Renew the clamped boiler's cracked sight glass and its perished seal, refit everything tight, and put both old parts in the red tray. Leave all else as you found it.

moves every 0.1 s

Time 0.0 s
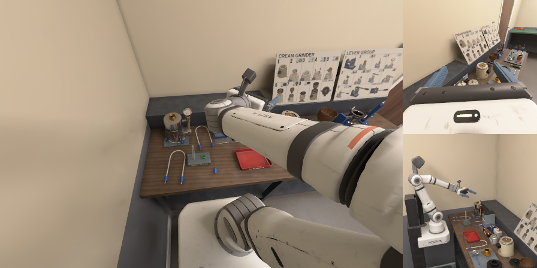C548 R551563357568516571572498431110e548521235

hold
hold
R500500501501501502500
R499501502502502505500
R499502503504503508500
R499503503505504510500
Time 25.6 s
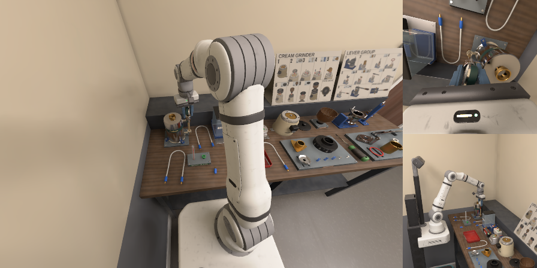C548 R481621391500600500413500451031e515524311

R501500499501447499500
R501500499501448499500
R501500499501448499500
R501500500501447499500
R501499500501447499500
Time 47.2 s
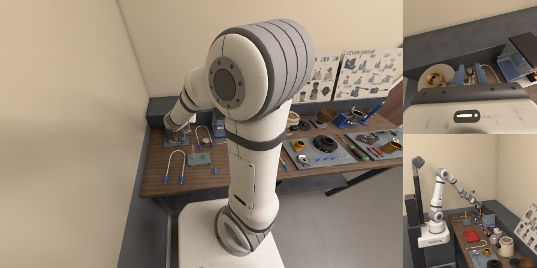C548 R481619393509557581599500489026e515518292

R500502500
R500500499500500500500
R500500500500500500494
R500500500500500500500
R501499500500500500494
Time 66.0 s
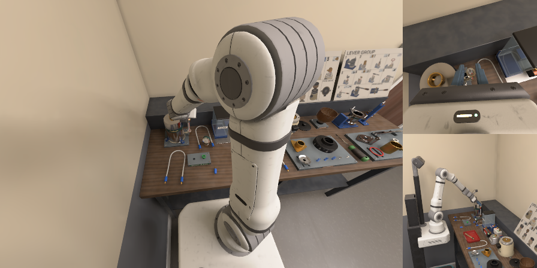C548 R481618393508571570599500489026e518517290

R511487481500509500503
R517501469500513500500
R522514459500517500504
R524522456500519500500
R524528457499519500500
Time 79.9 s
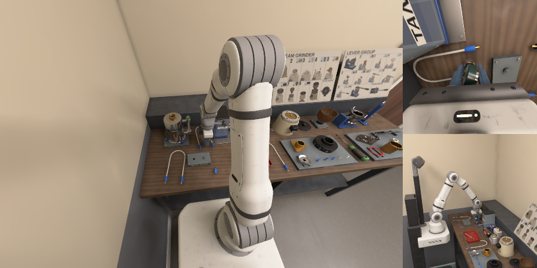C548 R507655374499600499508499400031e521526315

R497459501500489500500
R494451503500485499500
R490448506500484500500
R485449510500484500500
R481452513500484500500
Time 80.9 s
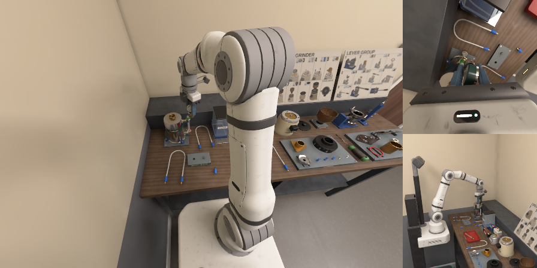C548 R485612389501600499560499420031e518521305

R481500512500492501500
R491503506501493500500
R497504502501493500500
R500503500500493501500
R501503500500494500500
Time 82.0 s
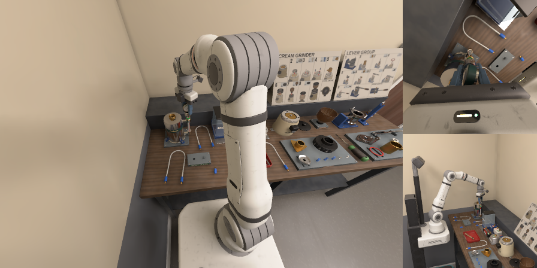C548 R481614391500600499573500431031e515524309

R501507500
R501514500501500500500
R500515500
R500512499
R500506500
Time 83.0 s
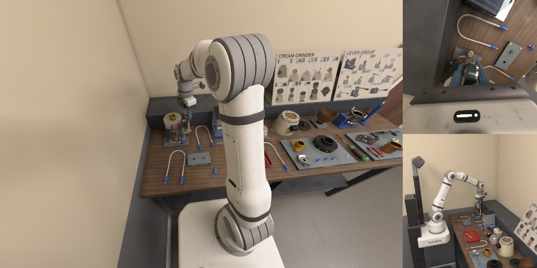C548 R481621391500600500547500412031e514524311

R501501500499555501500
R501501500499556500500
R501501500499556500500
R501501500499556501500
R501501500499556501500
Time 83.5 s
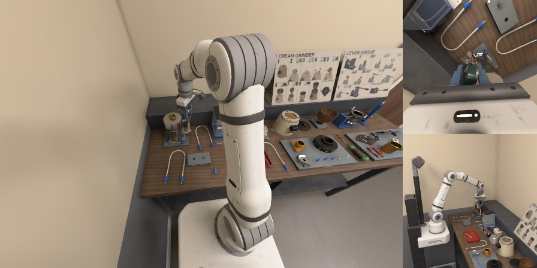C548 R481621391500600501448501414031e515524311

R501500500499556501500
R501500499499556501500
R501500499499556501500
R501500500499555501500
R501500500499555501500
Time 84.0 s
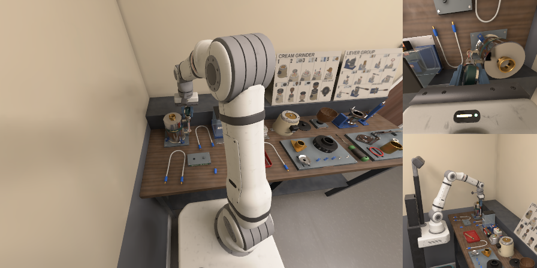C548 R482621391501600501400501501031e515524310

R501500500499556502500
R501500500499556502500
R501500500500556502500
R501500500500556501500
R501500500500556501500
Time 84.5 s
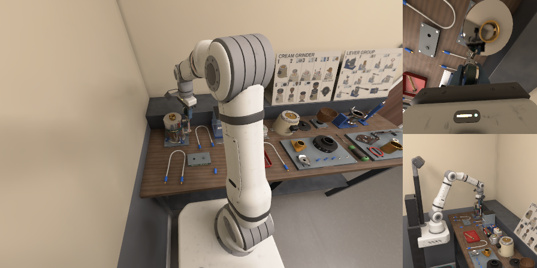C548 R482621391501600500449500586031e514524311

R501500500500556501500
R501500500500555501500
R501500500500555501500
R501500500500555501500
R501500500500556500500
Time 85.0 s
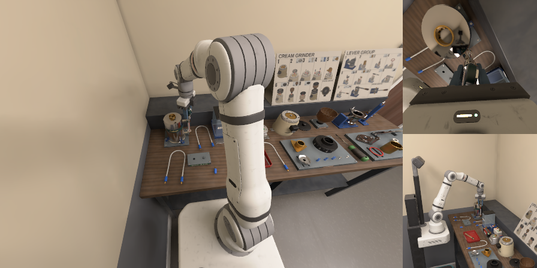C548 R482621391500600501548500588031e515524311

R501500500499552500500
R501499500499532500500
R501499500500512500500
hold
hold
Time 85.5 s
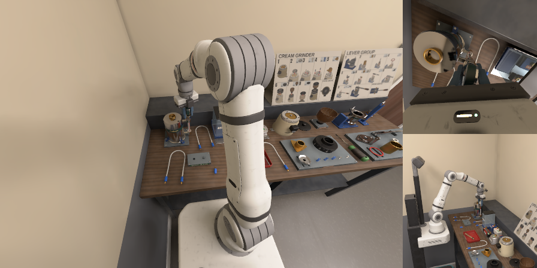C548 R482621391500600500585499553031e515524311

R501500500500499500526
hold
hold
hold
hold
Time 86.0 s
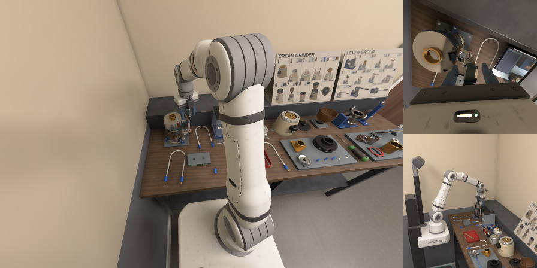C548 R482621391500600500584499554057e515524311

hold
R500499500500497500500
R500499500500478500500
R500500500500458500500
R500500500501449499500
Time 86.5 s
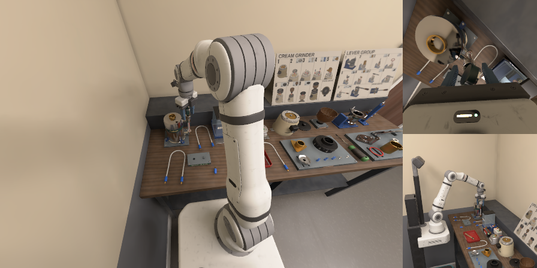C548 R482621391500600500555500584057e514524311

R500500500501448499500
R499499499500448499500
R500500500500447500500
R500500500500447500500
R500500500500447499500
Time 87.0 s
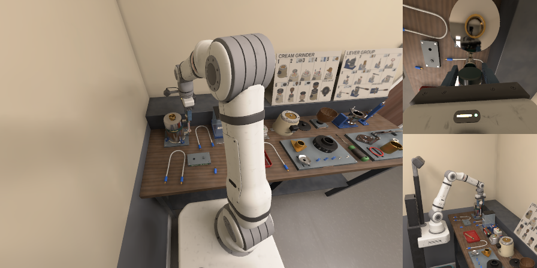C548 R482621391500600501460500592057e514524311

R500500500501447499500
R500500499501448500500
R500499499500448500500
R500499500500447499500
R500500501500447499500
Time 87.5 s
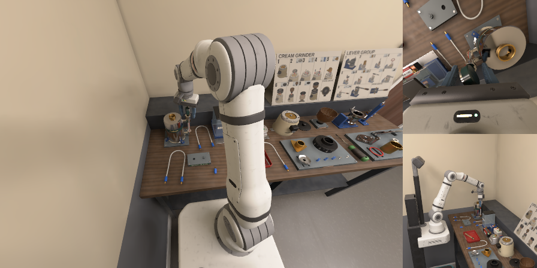C548 R482621391500600501401500517057e515524311

R500500500501448499500
R500500499501448500500
R500500499500447500500
R500500500500447499500
R500500500501447499500
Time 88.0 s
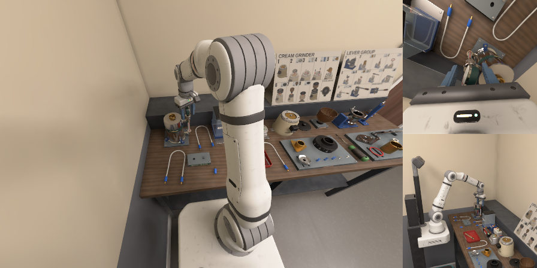C548 R481621391500600500432500427057e515524311

R500499500501448499500
R500499500500448499500
R500500500500447499500
R500500500500447500500
R500500499501447500500
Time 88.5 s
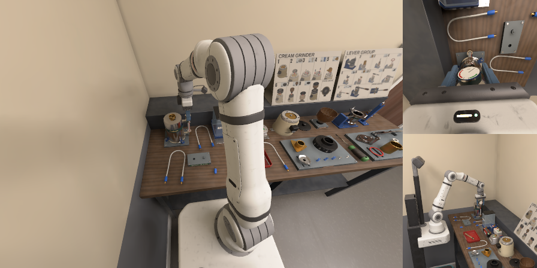C548 R481621391500600500524500403057e514524311

R500500500501448499500
R500500500501448499500
R500500500500447500500
R501499500500447500500
R500499500501448499500
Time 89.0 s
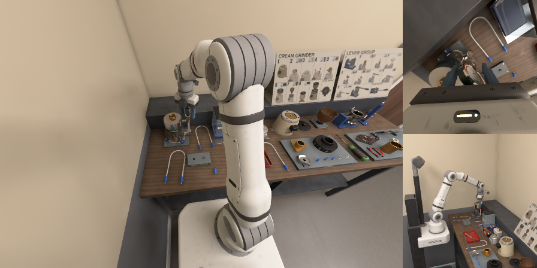C548 R482621391500600500594500466057e514524311

R500500499501448499500
R500500499500451500500
R500500500500469500500
R500500500500489500500
hold
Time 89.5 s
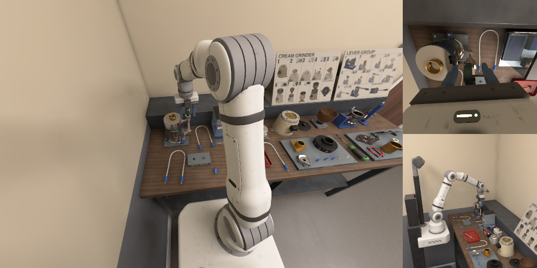C548 R482621391500600500597500523057e514524311

R500499500500500500460
R500500500500500500460
R500500500500500500460
R500500500500500500460
R500499500500500500460
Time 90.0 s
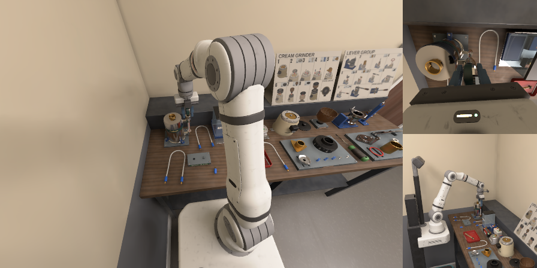C548 R481621391500600500597500523032e514524311

R500500500500500500467
hold
hold
R500500500500522500500
R500500500500544500500
R500500500500552501500
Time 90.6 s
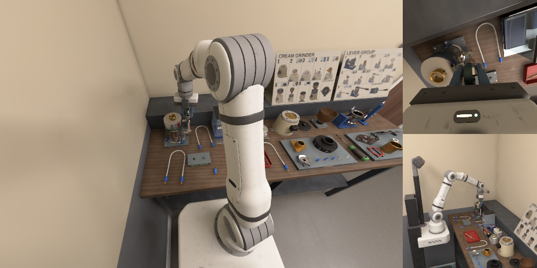C548 R481621391501600500598499481031e514524311

R500500500499553501500
R501500500499553501500
R501500500500553501500
R501500500500553501500
R501500500500553501500
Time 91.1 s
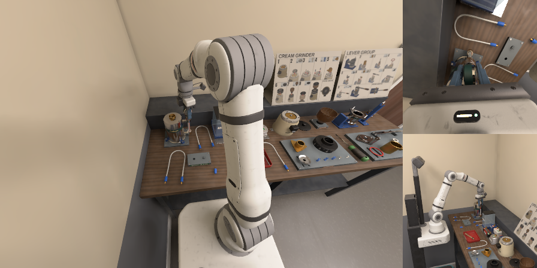C548 R481621391500600500538500407031e514524311

R501500499500553501500
R501500499500553501500
R501500499500552501500
R501500499499552500500
R501500499499553500500
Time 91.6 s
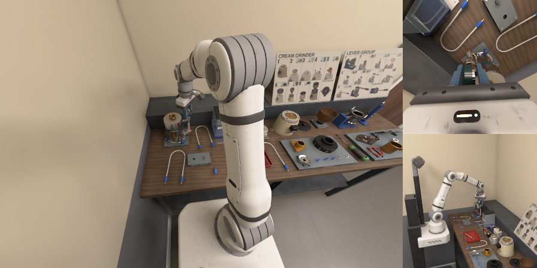C548 R481621391500600501444501417031e515524311

R501500499499553501500
R501500499499553501500
R501500498499553501500
R501500498499553501500
R501500498499553502500
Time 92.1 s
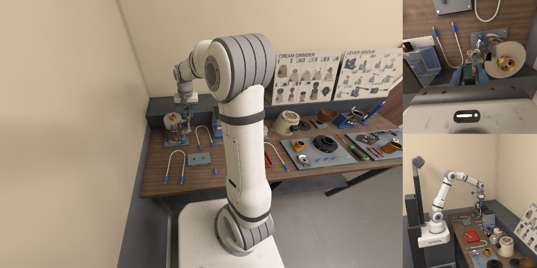C548 R482621391501600501400501502031e514524310

R500500498499553502500
R500500498499552502500
R500500498499552502500
R500500498500553502500
R500500499500553502500
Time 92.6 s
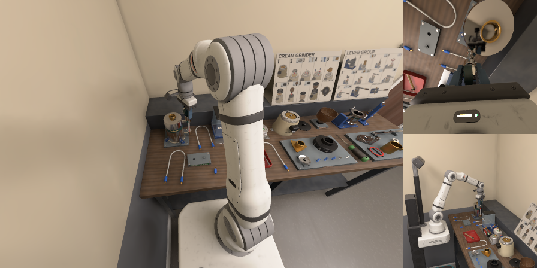C548 R482621391501600501447500585031e514524311

R500500499500553502500
R500499499500553501500
R500499499500553501500
R500499499500552501500
R500499499500552501500
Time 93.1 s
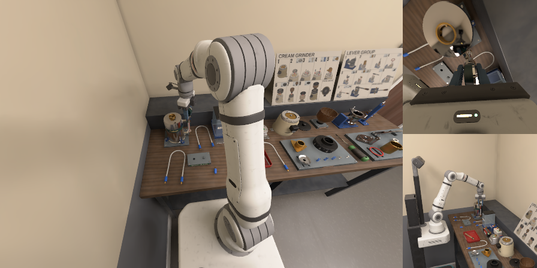C548 R482621391500600501542499591031e514524311

R500499499500553501500
R500499499499549501500
R500499500499531501500
hold
hold
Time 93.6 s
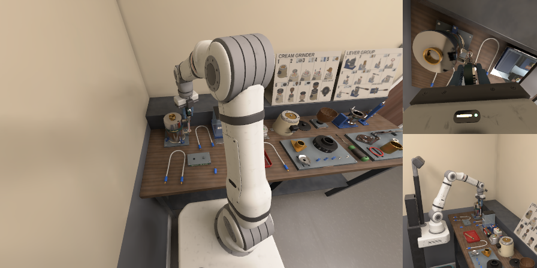C548 R482621391501600501584499554031e514524311

hold
R500499500500500500526
hold
hold
hold
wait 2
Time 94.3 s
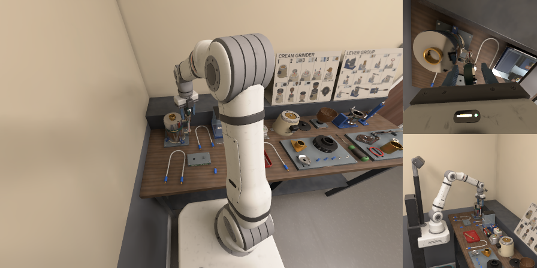C548 R482621391501600501584499554057e514524311

hold
hold
R500500499500488500500
R500500499500467500500
R500500500500453500500
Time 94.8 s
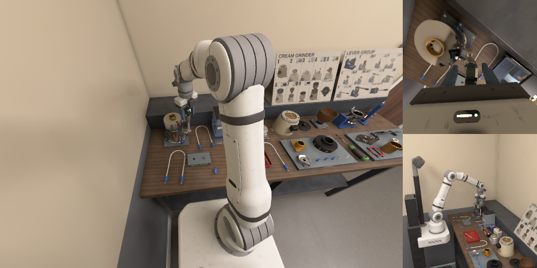C548 R482621391500600501563499578057e514524311

R500500500500448500500
R500500500500447499500
R500500500501448499500
R500500500501448500500
R500499500500447500500
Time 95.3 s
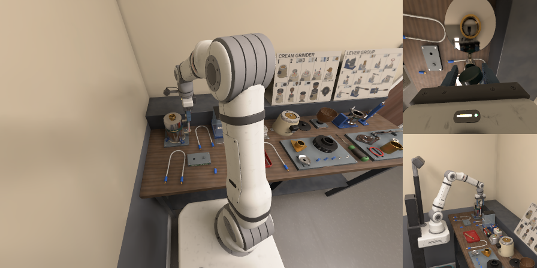C548 R482621391500600501470499595057e515524310

R500499500500447499500
R500500500500448499500
R500500500500448499500
R500500500501447500500
R500500500501447500500
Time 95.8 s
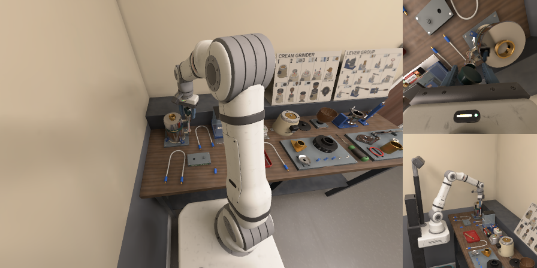C548 R481621391500600501404499527057e515524311

R501500500500447499500
R500500500500447499500
R500500500501448499500
R500499499501448500500
R500499499500447500500
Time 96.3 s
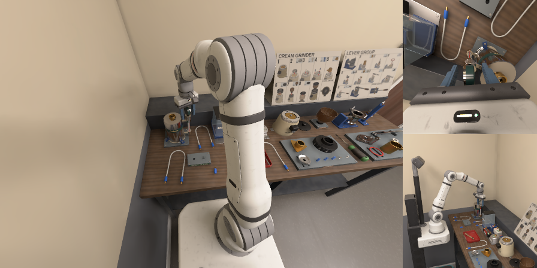C548 R481621391499600500425500434057e515524311

R500500500500447499500
R500500500501448499500
R500500500501448499500
R500500500500447499500
R500500500500447499500
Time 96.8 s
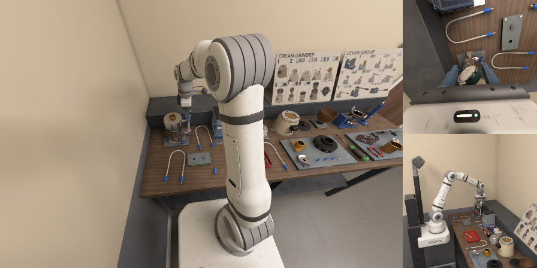C548 R481621391500600500514500401057e514524311

R500500500500447500500
R500499499501447500500
R500499500501448500500
R500500500501448499500
R501500500500447499500
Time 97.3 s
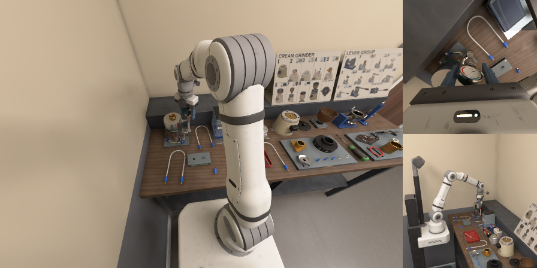C548 R481621391500600500590500457057e514524311

R500500500500447499500
R500500500500448500500
R500500500500459500500
R500500500500480500500
hold
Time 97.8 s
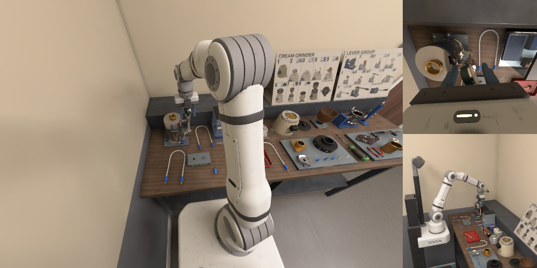C548 R481621391500600500597500523057e514525311

hold
R501499500500500500460
R501499500500500500460
R500500500501501500460
R500500499500501500460
R500500499500500500460
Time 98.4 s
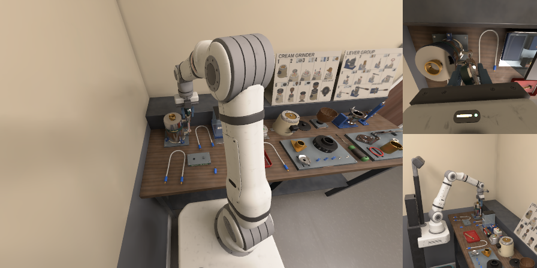C548 R482621391500600500598500522032e514524311

hold
hold
hold
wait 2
R500500500500522500500
R500500500500544501500
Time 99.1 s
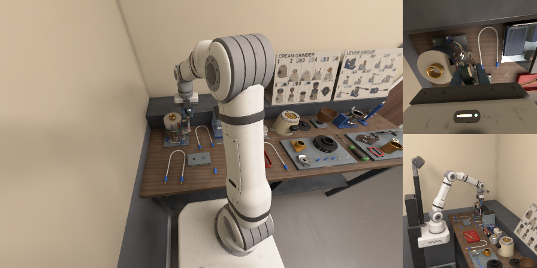C548 R481621391501600500600499500031e514524311

R500500500499552501500
R501500500499552501500
R501500500500552501500
R501500500500553501500
R501500500500553501500
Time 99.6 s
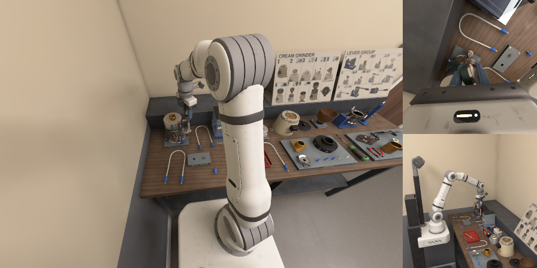C548 R481621391500600500555500417031e514524311

R502500500500553501500
R502500500500553500500
R502500500500553500500
R502500499499552500500
R502500499499552500500
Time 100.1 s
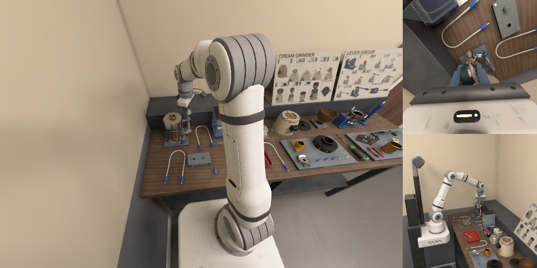C548 R481621391500600501461501408031e515524311

R502500499499553500500
R502500499499553501500
R501500498499552501500
R501500498499553501500
R501500498499553501500
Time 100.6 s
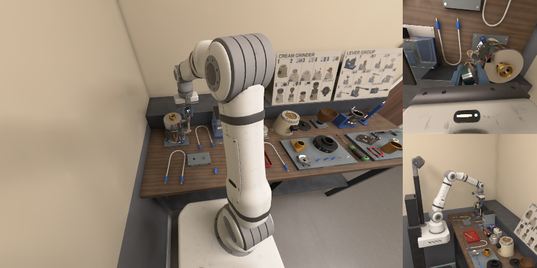C548 R481621391501600501402501482031e514524310

R501500498499553502500
R501500498499552502500
R500500498499552502500
R500500498499553501500
R500500499499553501500
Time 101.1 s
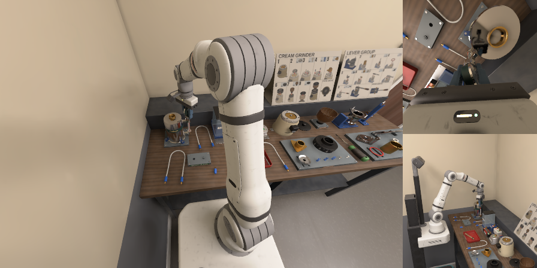C548 R482621391501600501431500573030e514524311

R500500499500553501500
R500500499500553501500
R500500499500552501500
R500500499500552501500
R500500499500553501500
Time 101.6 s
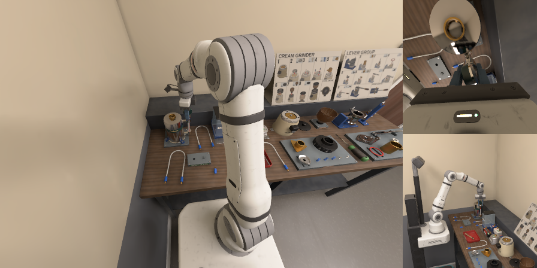C548 R482621391501600501523499597030e514524311

R500500499499553501500
R500500499499552501500
R500500500499549501500
R500500500499531501500
hold
